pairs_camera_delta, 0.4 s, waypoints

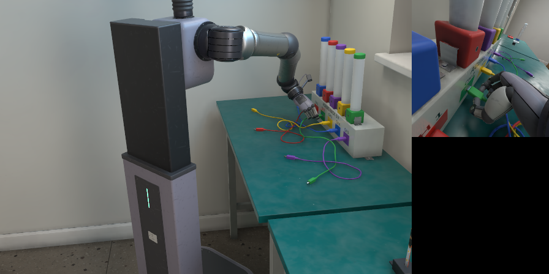R 441 -75 1743, 57 74 36, 10 37 -92, 5, tips 14 26 91, 15 51 92, 5 38 53, -8 36 47. Base. Camera 653, -5 -92 -38

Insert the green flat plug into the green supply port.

position x=+14 y=-3 z=+1 rotation rx=+0.3 ry=-0.3 rz=-0.7 grip=-5 thumb thumb_x=+5 thumb_y=+26 thumb_z=-18 index index_x=+6 index_y=-24 index_z=-20 middle middle_x=+0 middle_y=+0 middle_z=+0 ring ring_x=+0 ring_y=+0 ring_z=+1 | base forward=+0 left=+0 turn_left=+0.0
